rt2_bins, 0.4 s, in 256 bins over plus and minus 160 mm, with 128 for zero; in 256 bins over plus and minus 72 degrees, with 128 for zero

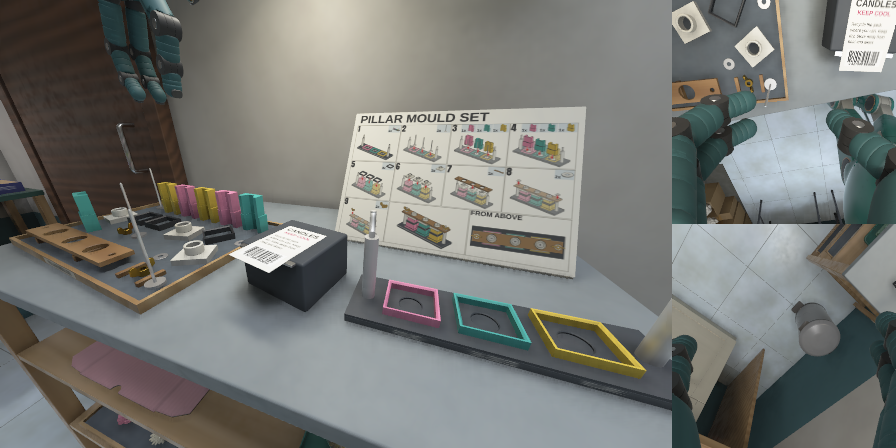R 331 -335 317, 0 0 -100, 42 91 0, 126, tips 0 -75 146, 12 74 147, -12 74 147. L 278 429 275, 0 0 -100, 11 -99 0, 52, tips 0 41 146, 12 -28 147, -12 -28 147. Base. Head 40 22. Camera 178 60 220, 71 60 -37, 64 -76 0

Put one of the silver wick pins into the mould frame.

0 128 128 128 128 128 128 0 128 128 128 128 128 128 128 128 128 109 208 94 128 128 132 206 128 115 127 128 132 127 128 132 127 128 128 128 128 128
